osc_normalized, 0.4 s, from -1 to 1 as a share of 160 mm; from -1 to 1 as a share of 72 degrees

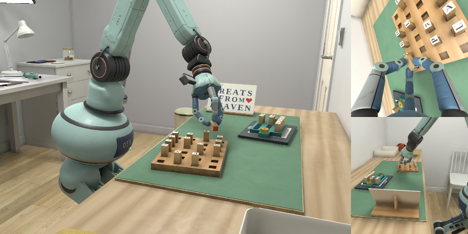R 442 -242 96, 38 -52 -76, -40 65 -65, 16, tips 0 -15 147, 15 8 147, -14 8 148. Base. Camera 652 -1195 345, -31 92 -24, 94 33 3

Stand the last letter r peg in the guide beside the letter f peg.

[0.032, 0.220, 0.005, 0.146, 0.038, -0.047, 0.98, 0.000, 0.000, 0.000, -0.006, -0.005, 0.001, 0.008, -0.002, -0.002, 0.000, 0.000, 0.000]
